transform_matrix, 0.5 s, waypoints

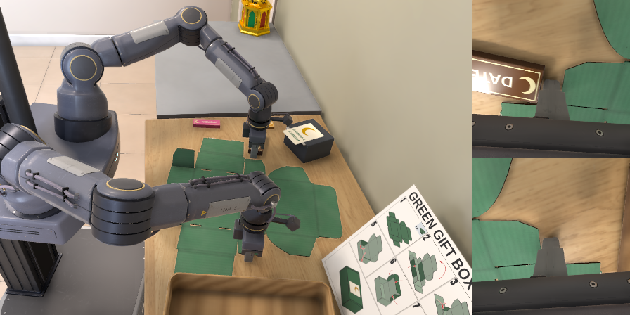R 575 -201 14, 0 -3 -100, -1 -100 3, 0. L 578 193 15, 0 4 -100, 0 -100 -4, 0. Base. Camera 507 -795 842, 1 76 -65, 99 6 9
right matrix: 1.000 -0.005 0.000 0.575 -0.005 -1.000 -0.030 -0.201 0.000 0.030 -1.000 0.014; gripper: 0.000
left matrix: 1.000 -0.002 0.001 0.578 -0.002 -0.999 0.039 0.193 0.001 -0.039 -0.999 0.015; gripper: 0.000
base: 0.000 0.000 0.000

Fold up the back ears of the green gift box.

right matrix: 1.000 -0.006 -0.001 0.576 -0.006 -0.999 -0.033 -0.191 -0.001 0.033 -0.999 0.018
left matrix: 1.000 -0.002 0.001 0.579 -0.002 -0.999 0.040 0.182 0.001 -0.040 -0.999 0.018
